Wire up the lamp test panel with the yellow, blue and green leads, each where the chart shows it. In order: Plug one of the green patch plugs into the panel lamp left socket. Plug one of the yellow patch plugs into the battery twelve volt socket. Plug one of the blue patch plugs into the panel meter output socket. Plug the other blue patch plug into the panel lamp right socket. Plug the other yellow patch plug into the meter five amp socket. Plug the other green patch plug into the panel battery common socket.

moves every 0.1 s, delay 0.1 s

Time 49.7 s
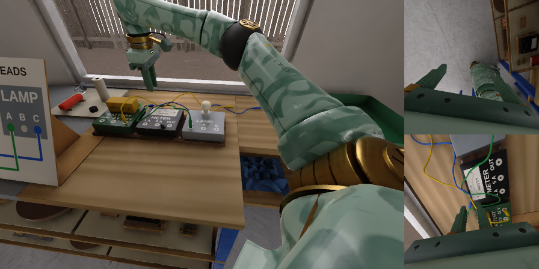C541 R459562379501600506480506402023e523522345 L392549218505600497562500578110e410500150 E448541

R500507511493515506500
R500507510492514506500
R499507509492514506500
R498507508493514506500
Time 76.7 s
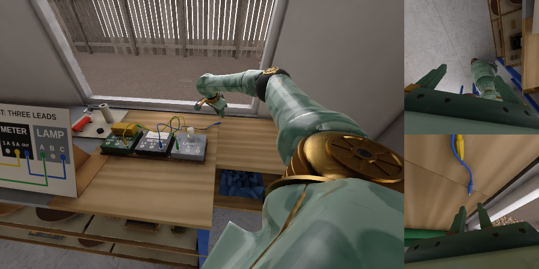C541 R527619423537588529438500578026e549547353 L376551230505600496562500578110e400504165 E448541

hold
hold
R499501499500502500500
R498503499500505500500
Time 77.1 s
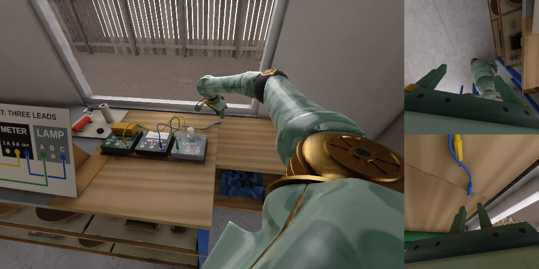C541 R527621423536589529438500579026e548548353 L376551230505600496562500578110e400504165 E448541

R496506498500510500500
R495508496500513500500
R494509496500514500500
R495509497500514500500
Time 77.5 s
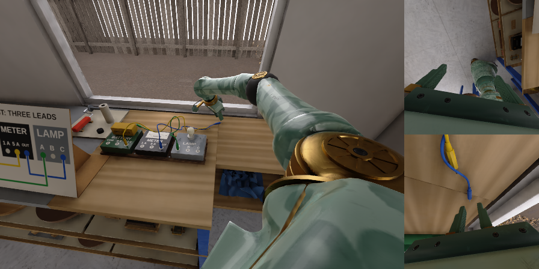C541 R525623422540589524449500586026e543550353 L376551230505600496562500578110e400504165 E448541

R496511497500511500500
R498513497500507500500
R499512499500504500500
R500511500
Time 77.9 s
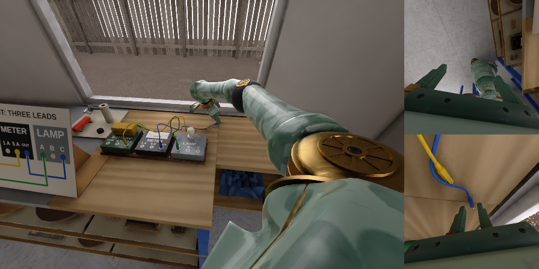C541 R523629421544588517465500594026e532556352 L376551230505600496562500578110e400504165 E448541

R500507500
R500504500
hold
hold
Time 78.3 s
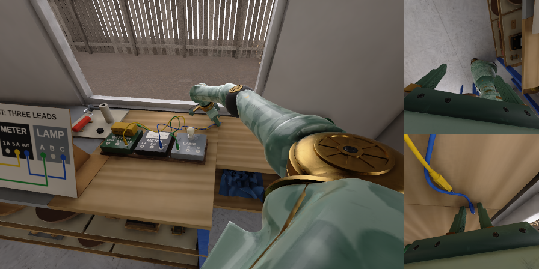C541 R523631421544589516465500594026e530558352 L376551230505600496562500578110e400504165 E448541

hold
R500502500500500500474
hold
hold
hold
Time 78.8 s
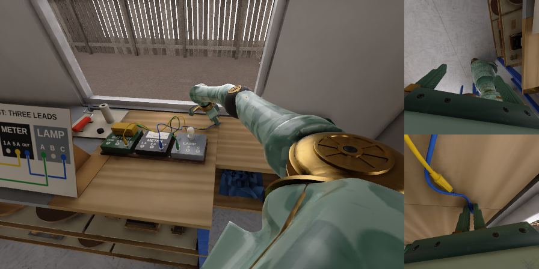C541 R523631421544588516465500594010e529559352 L376551231505600496562500578110e400504165 E448541

hold
hold
R501499501
R501495501
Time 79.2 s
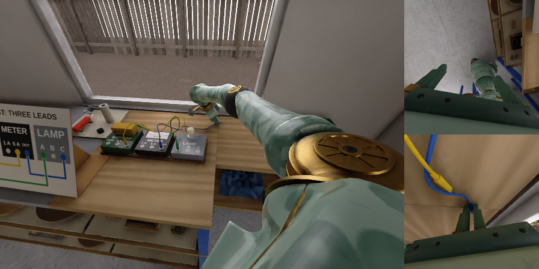C541 R523631421544588516465500594010e529559352 L376551230505600496562500578110e400504165 E448541

R503486500500499500500
R505477499500498499500
R508472500500496497500
R509470500499494495500
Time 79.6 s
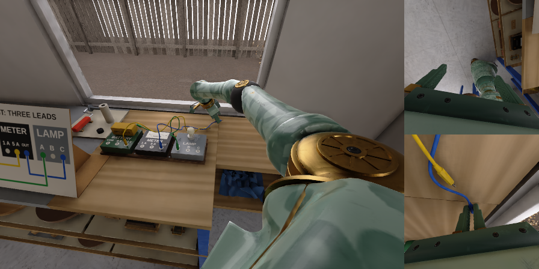C541 R524626421544588517464500593010e534554353 L376551230505600496562500578110e400504165 E448541

R509474500499490493500
R508479499499487491500e513484502
R506484499498486490500e508489501
R504486499498485490500
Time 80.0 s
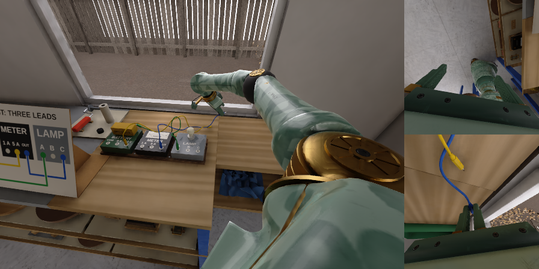C541 R527615421550584523451505587010e542547354 L376551230505600496562500578110e400504165 E448541

R503488499498485490500
R502489498499485490500
R502489498498484490500
R502489498498484491500
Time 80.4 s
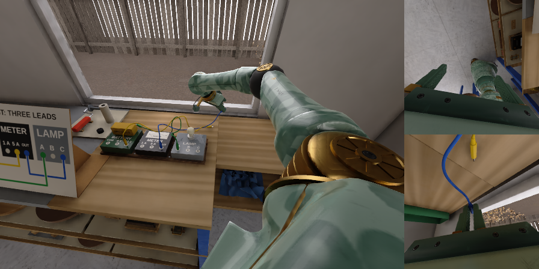C541 R528610421555576533434516573010e546544354 L376551230505600496562500578110e400504165 E448541

R501490498498485492500
R500490497497484491500
R500490496497484491500
R499490496497484492500
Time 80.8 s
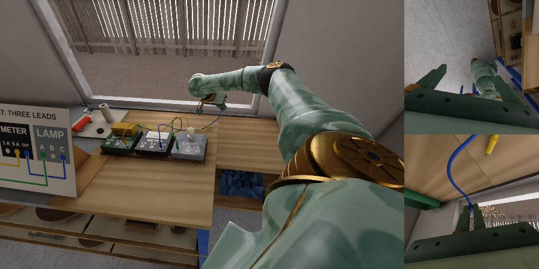C541 R529605420556570544421529554010e552543353 L376551230505600496562500578110e400504165 E448541

R499491496497484492500
R498491496496484492500
R498492495496484493500
R498492494496484493500
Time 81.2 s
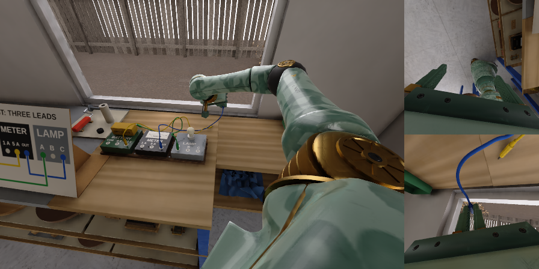C541 R528601418552566554414541532010e558542352 L376551230505600496562500578110e400504165 E448541

R497492494495484493500
R496492493494484493500
R496493493494484493500
R496493493495484493500
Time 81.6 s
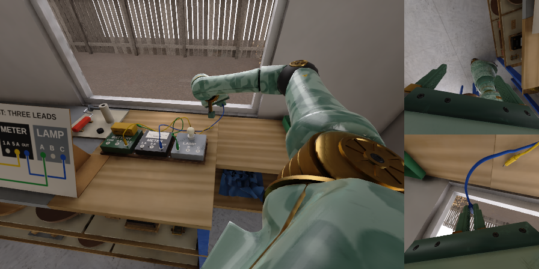C541 R526598416544566561415551507010e564542350 L376551230505600496562500578110e400504165 E448541

R497494493495486494500
R497495494496489495500
R498497496497492496500
R498498497498495498500
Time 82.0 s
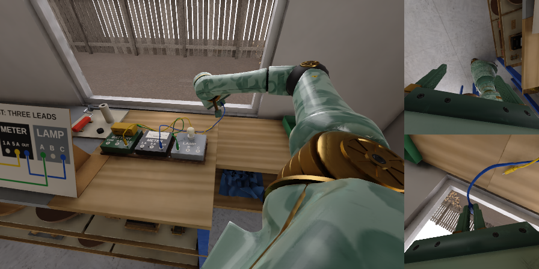C541 R525596413537567565421559485010e569542349 L376551230505600496562500578110e400504165 E448541

hold
hold
hold
R500499499500499498500
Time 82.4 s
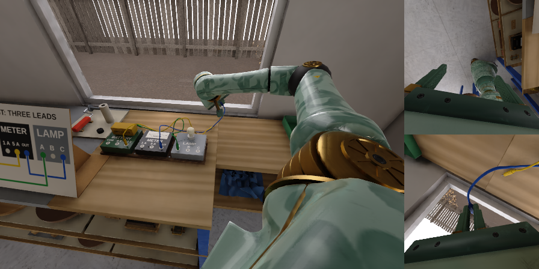C541 R524595412535567565422560480010e570542348 L376551230505600496562500578110e400504165 E448541

R500499498499498496500
R499499496499497494500
R498498494498495491500e495496502
R498497492498493487500
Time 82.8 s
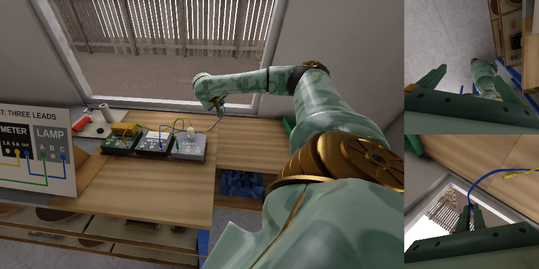C541 R524595411538565566428565477010e569542349 L376551230505600496562500578110e400504165 E448541

R497497492498492485500
R497498491497492485500
R497497491497492485500
R497497491498492485500
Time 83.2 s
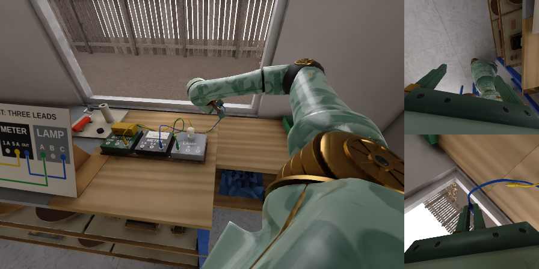C541 R522594407544558569450579465010e565541350 L376551230505600496562500578110e400504165 E448541

R496497491498492485500
R496497491498491484500
R496497491498491484500
R496497491498491485500
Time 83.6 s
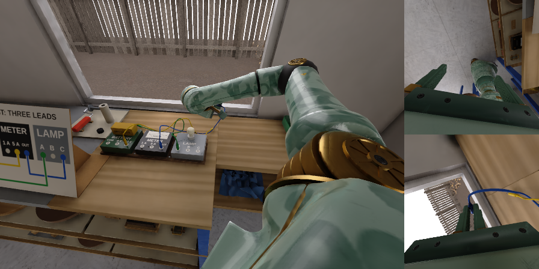C541 R521593403547549573475587458010e562541351 L376551230505600496562500578110e400504165 E448541

R496498490498490485500
R495498490499490485500
R495498491499491485500e493497502
R495498491498491486500
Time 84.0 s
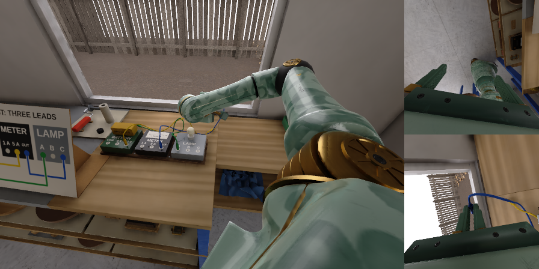C541 R518592399545540579502589454010e560541352 L376551230505600496562500578110e400504165 E448541

R495498490498490486500
R495499489498490485500
R494499489498490486500
R493500489498489486500
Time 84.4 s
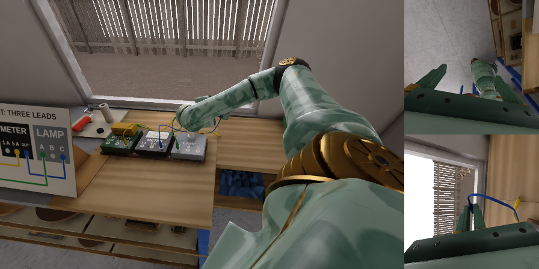C541 R516591395542534584525585453010e559540352 L376550230505600496562500578110e400504165 E448541

R494500489498489486500
R494501489498489487500
R493501489497489487500
R493502488497489487500
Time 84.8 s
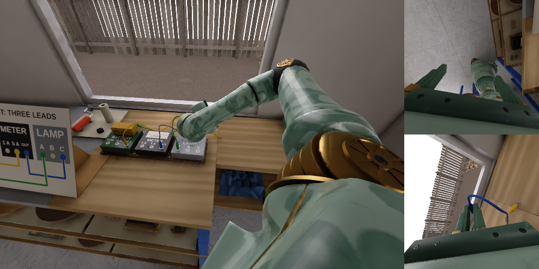C541 R513592390533529590549576457010e558541352 L376551230505600496562500578110e400504165 E448541

R493502487497489487500e502504500
R493503487496489487500e502507499
R492503487495490487500e500503500
R492504486495490487500e498499501
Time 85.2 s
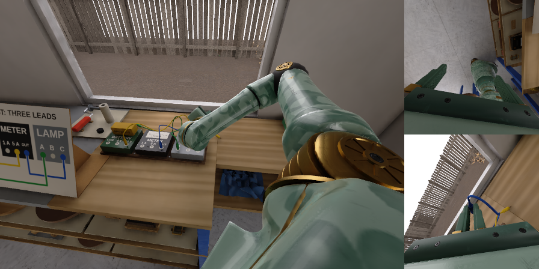C541 R510593385524529593570561463010e558543352 L376551230505600496562500578110e400504165 E448541

R492505486495489487500
R492506486494490487500
R493508485493490487500e500505500
R492508485493491488500e498507500
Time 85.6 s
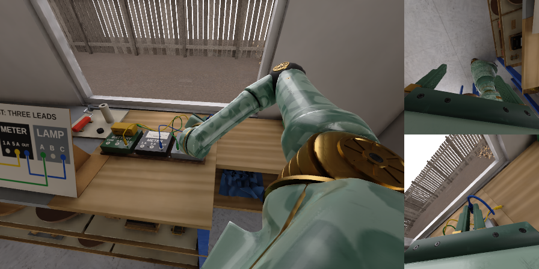C541 R506596378514534593587540472010e557544352 L376551230505600496562500578110e400504165 E448541

R492508486493491488500e494504500
R492510485493491487500e491499502
R493512484493492486500
R492514483493493486500
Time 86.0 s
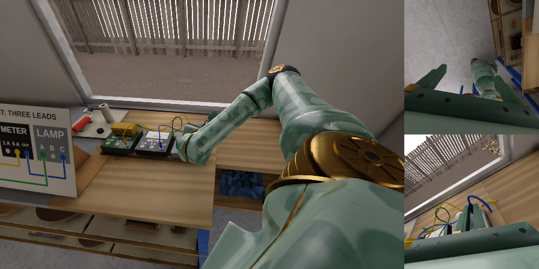C541 R502601371510541591596519481010e553545353 L376551230505600496562500578110e400504165 E448541

R491516481493494488500
R491518481494495490500
R492517483496497493500
R494513487498498496500
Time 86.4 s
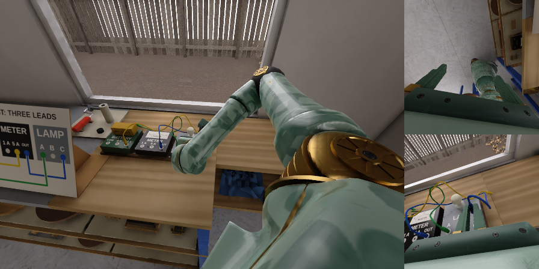C541 R499607364510547588599503487010e546546354 L376551230505600496562500578110e400504165 E448541

R496508492
R499504496
R500501498
hold
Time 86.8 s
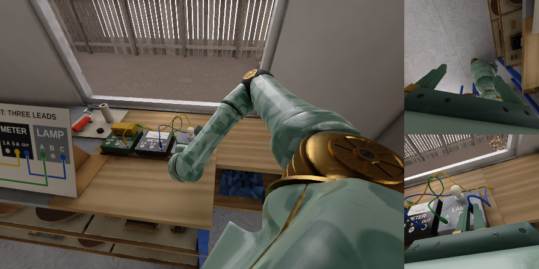C541 R498611361510547587599501489010e540548354 L376551230505600496562500578110e400504165 E448541

hold
hold
R501501500
R501504500
R501506500
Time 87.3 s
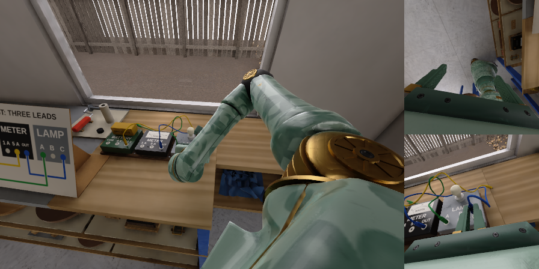C541 R498611361510547587599501489010e540548354 L376551230505600496562500578110e400504165 E448541

R501507499501500500500
R501507499
R501507500
R500506500
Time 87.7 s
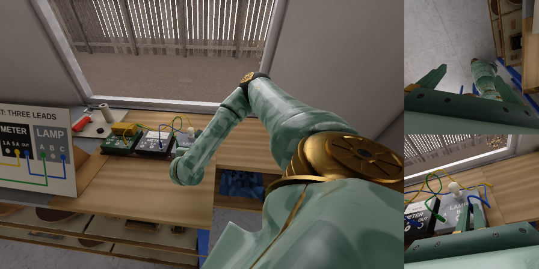C541 R498614361510546588599501489010e539550354 L376551230505600496562500578110e400504165 E448541

R500504500
R500502500
hold
hold
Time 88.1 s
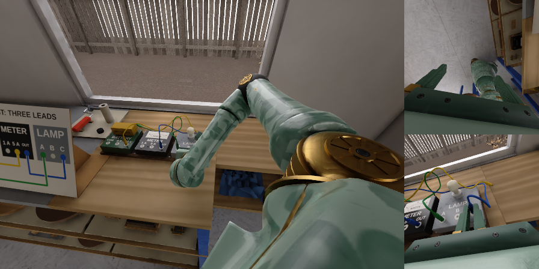C541 R498615361510546588599501489010e538551354 L376551230505600496562500578110e400504165 E448541

R500503500
R500506500
R500508500
R500510500499500500500
R500511501
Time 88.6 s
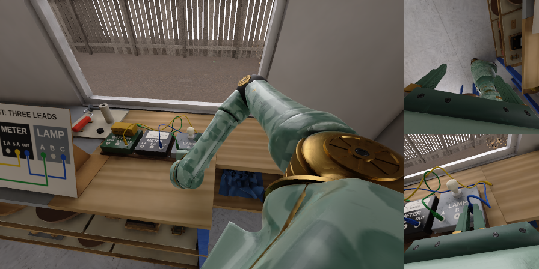C541 R498616361510545589599501489010e537552354 L376551230505600497562500578110e400504165 E448541

R500511500
hold
hold
R501507500
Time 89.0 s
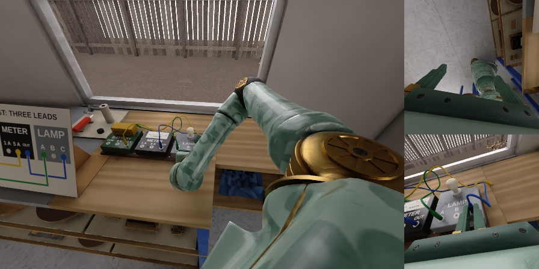C540 R497617362510543590599501489010e535553354 L376551231505600497562500578110e400504166 E448541

R501504500
R500500500
R500498500 L500499501
R500497500
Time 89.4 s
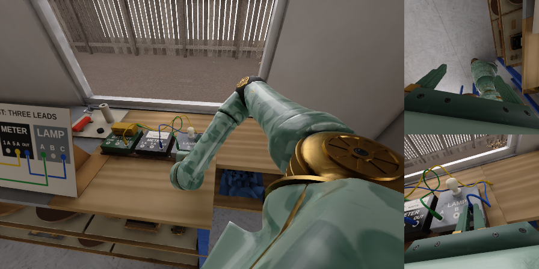C541 R498617361510545589599500489010e537552353 L376551230505600496562500578110e400504165 E448541

hold
hold
R500497499501500500513
hold
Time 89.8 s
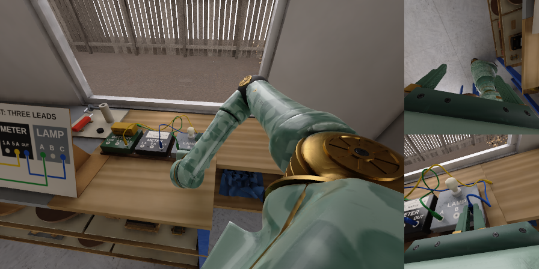C541 R498617361510547588599501489010e538552353 L376551230505600496562500578110e400504165 E448541

hold
hold
R500500499
R500498496
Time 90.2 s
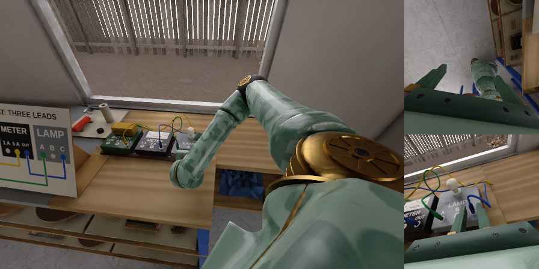C541 R498616361510546588599501489023e537551353 L376551230505600496562500578110e400504165 E448541

R500493492
R499487488
R499480487
R499472489
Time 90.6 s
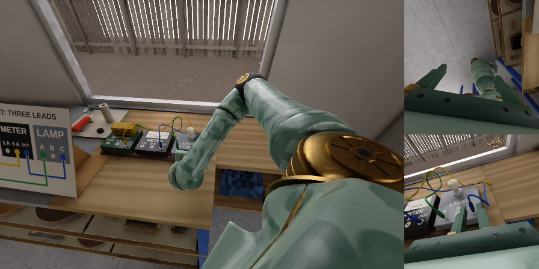C541 R497612357509546588599501489023e534547353 L376551230505600496562500578110e400504165 E448541

R500472492e487467499
R500479496e490472498
R500487499
hold
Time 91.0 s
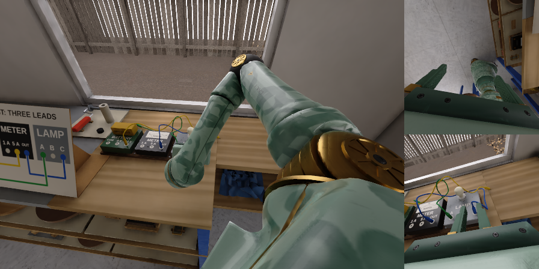C541 R497602354509546588599501489023e530536353 L376551230505600496562500578110e400504165 E448541

hold
hold
hold
B501501499
B502502498
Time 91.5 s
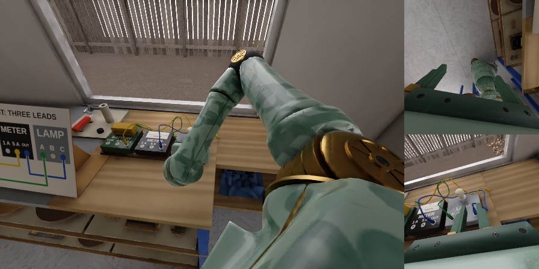C541 R497602354510546588599501489023e530536353 L376551230505600496562500578110e400504165 E448541

B504505495
B507508492
B510510489
B513512486
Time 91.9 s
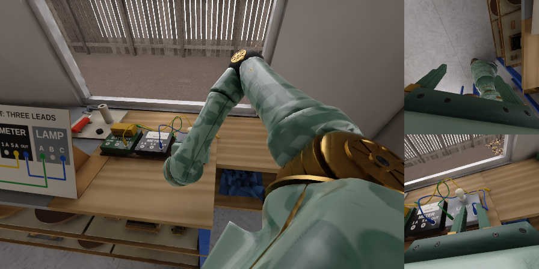C541 R497602355510546588599501489023e530536353 L376551230505600496562500578110e400504165 E448541

B515514484
B517517482
B518519480
R500499499 B520520477
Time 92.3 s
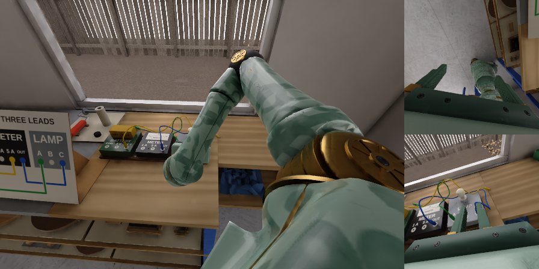C541 R497602354510546588599501489023e530536353 L376551230505600496562500578110e400504165 E448541

B522522476
B524524474
B525525473
B526525472
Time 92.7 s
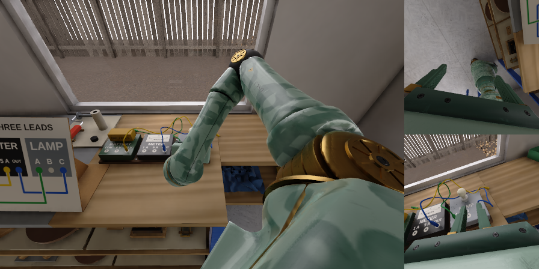C541 R497602354510546588599501489023e530536353 L376551230505600496562500578110e400504165 E448541

B527526471
B527527470
B527527469
B528527470
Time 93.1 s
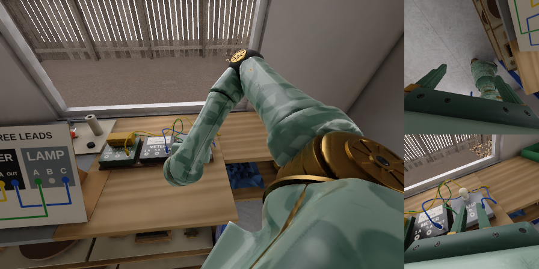C541 R497602354510546588599501489023e530536353 L376551230505600496562500578110e400504165 E448541

B528527470
B527527471
B526526471
B525525472
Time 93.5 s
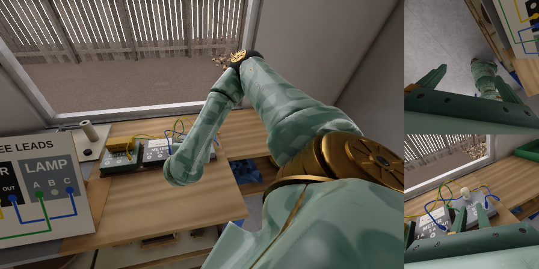C541 R497602354510546588599500489023e530536353 L376551230505600496562500578110e400504165 E448541

B524524474
R501500500 B523523475
B521521476
B519520478
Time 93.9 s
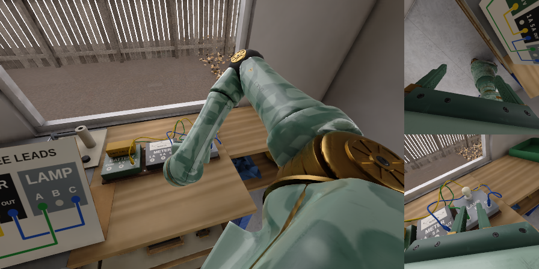C541 R497602354510546588599500489023e530536353 L376551230505600496562500578110e400504165 E448541

B518518481
B516515483
B513513485
B511511488
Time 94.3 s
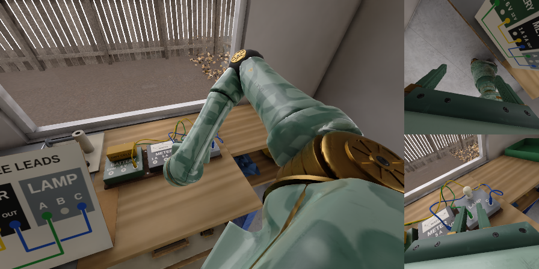C541 R497602354510546588599500489023e530536353 L376551230505600496562500578110e401504165 E448541

B508509491
B506507493
B504504496
hold
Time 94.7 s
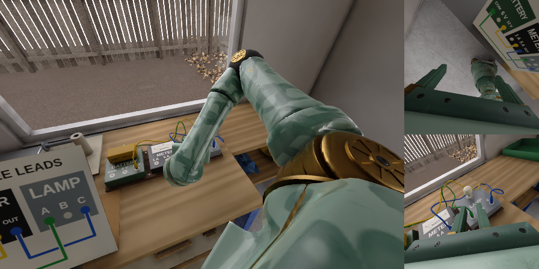C541 R497602354510546588599500489023e530536353 L376551230505600496562500578110e400504165 E448541

hold
hold
hold
hold
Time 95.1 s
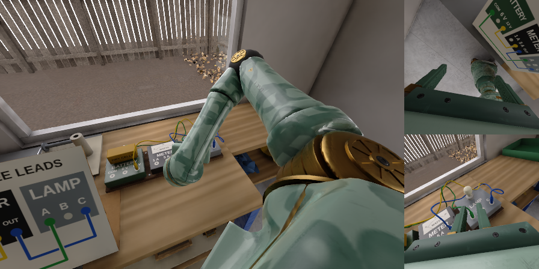C541 R497602354510546588599501489023e530536353 L376551230505600496562500578110e400504165 E448541

hold
R502499500500501501500
R503498499499504501500
R504497499497507502500
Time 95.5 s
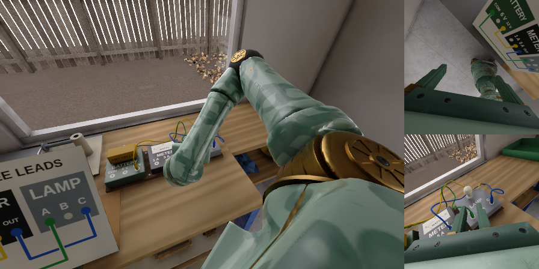C541 R497602354510546588599501488023e530536353 L376551230505600496562500578110e400504165 E448541

R505496499496510504500
R508495499496513506500
R509494498495515507500
R509494498495515507500
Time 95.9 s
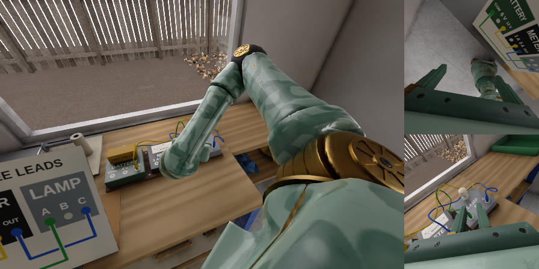C541 R500600354520552583596506473023e531532353 L376551230505600496562500578110e400504165 E448541

R509494499495515507500
R509494500495516507500
R509495500495516508500
R509495500495515509500
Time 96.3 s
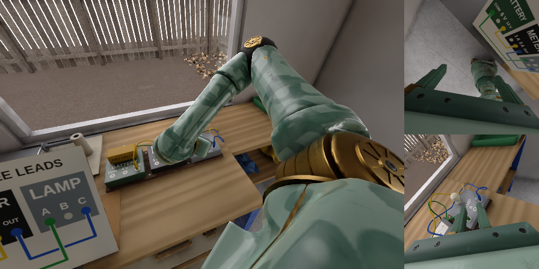C541 R504598354533560573586512451023e536529352 L376551230505600496562500578110e400504165 E448541

R509495501495515509500e521500500
R509495502496516509500e522502500
R508495502496515510500
R507495502497514510500
